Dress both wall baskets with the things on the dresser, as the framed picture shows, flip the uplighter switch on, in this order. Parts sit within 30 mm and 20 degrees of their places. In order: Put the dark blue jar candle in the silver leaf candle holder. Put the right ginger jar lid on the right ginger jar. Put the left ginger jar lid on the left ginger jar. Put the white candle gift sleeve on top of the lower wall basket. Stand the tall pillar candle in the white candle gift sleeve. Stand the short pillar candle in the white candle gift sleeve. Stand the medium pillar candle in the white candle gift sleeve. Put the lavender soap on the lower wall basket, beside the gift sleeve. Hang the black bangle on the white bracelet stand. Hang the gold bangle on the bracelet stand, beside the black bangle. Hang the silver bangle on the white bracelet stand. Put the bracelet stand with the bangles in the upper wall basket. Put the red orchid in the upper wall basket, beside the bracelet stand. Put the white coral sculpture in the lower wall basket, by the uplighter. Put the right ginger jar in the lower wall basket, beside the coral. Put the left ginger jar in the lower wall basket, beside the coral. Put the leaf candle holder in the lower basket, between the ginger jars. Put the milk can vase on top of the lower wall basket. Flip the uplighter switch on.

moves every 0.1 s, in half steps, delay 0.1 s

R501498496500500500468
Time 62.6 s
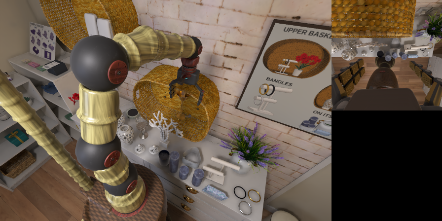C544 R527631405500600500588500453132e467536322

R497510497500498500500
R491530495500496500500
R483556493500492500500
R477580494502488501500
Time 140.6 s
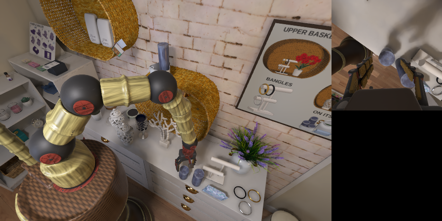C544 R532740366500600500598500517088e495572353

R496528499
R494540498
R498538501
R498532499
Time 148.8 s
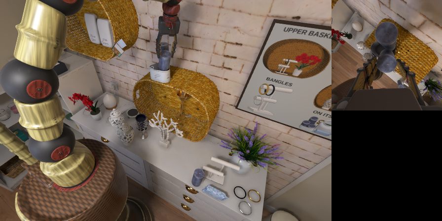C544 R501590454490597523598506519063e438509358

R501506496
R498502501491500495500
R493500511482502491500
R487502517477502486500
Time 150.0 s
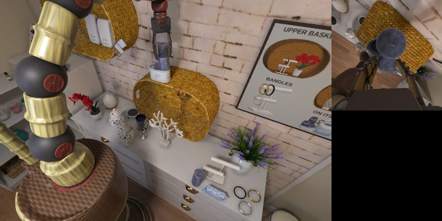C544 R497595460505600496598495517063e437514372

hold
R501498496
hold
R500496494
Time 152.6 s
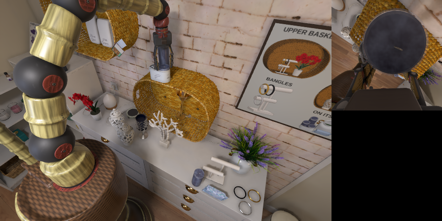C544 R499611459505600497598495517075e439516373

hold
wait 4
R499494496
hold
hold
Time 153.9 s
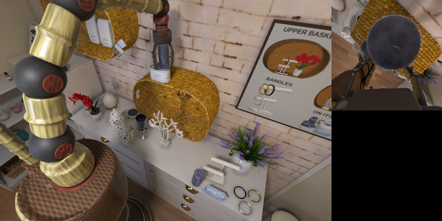C544 R498607459505600497598495517078e438516373

R502510447500508500500
R505530427500512500500
R507548411499516502500
R511556404501520502500
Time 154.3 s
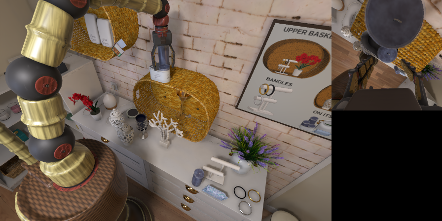C544 R499609450505600496599495512088e437512367

R517564405502522501500
R524570411500522500500
R532576422500526500500
R536582429500530500500
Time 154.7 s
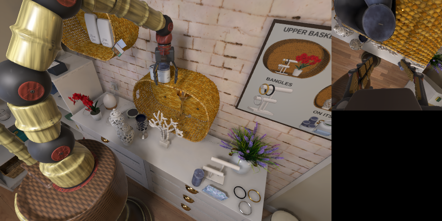C544 R502622431504600497600496497088e437510358

R539584434500532500500
R541584434500530500500
R542584435502530501500
R541584432502530499500
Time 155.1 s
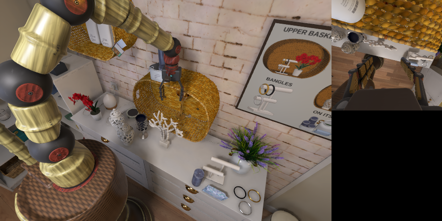C544 R511640417502600497597497475088e444514357

R541584432501530498500
R539584434501530498500
R540584436500530500500
R540584436501528498500
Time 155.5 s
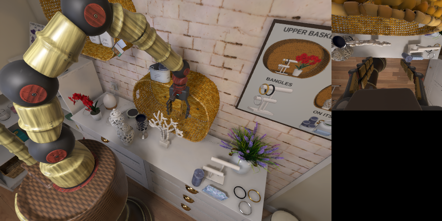C544 R520658403501600497589498455088e454520357

R542584437501528498500
R538586436501530498500
R540584436502530499500
R538584436502530499500
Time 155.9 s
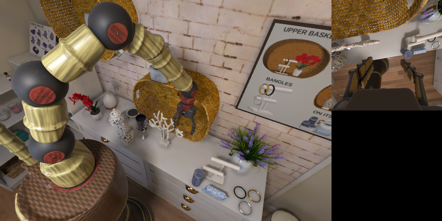C544 R529677390500600498577498437088e466530356

R538582436501530498500
R540584436501528498500
R540584436501528498500
R540584436501528498500
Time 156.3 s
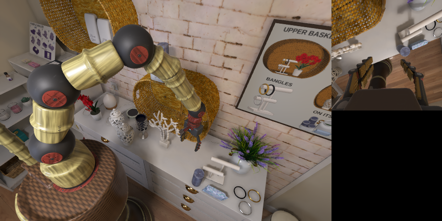C544 R538695377500600499562499422088e479541353

R540582436501528498500
R539582438501528498500
R539578440501526498500
R535570447501524498500
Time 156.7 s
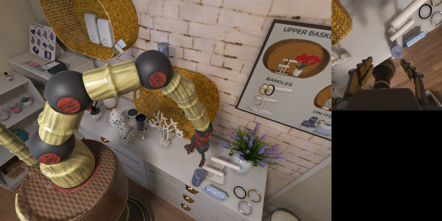C544 R547713364499600499545500411088e491556347

R526554459501518498500
R516534473501512498500
R506514487
hold
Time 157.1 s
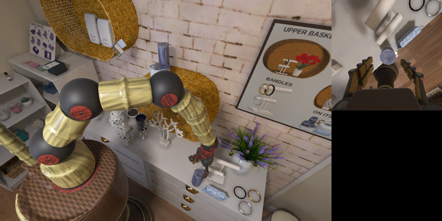C544 R553726355499600500532501405088e498567342

R498496499
hold
hold
hold
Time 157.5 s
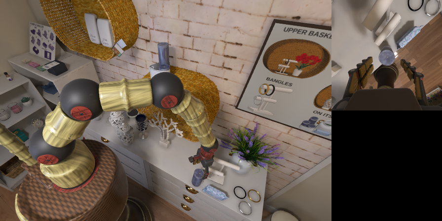C544 R553727355500600500532500405088e498568342

hold
R496494501
hold
hold
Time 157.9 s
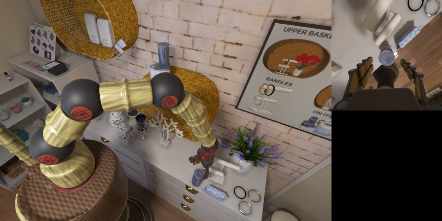C544 R553727355500600500532500405088e498568342

hold
R498498499
R498506499
R499522498
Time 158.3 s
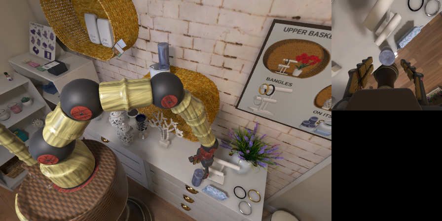C544 R553727355500600500532500405088e498567342

R499536498
R499542498
R499542498501502498500
R498540499
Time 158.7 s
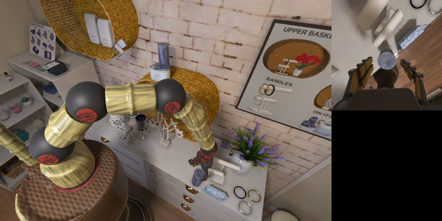C544 R553735355499600500532500405088e501573343

R496536499
R496530499
R496520499
hold
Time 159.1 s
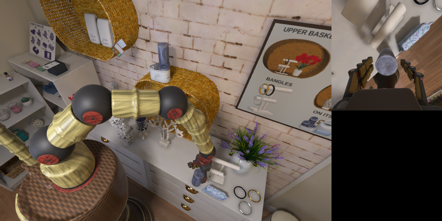C544 R553743355500600500531500405088e503580343

hold
hold
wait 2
R498498499500500500469
hold
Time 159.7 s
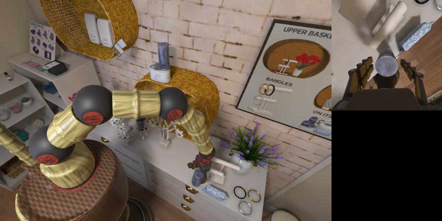C544 R553743355500600500531500405088e503581343

hold
hold
hold
hold
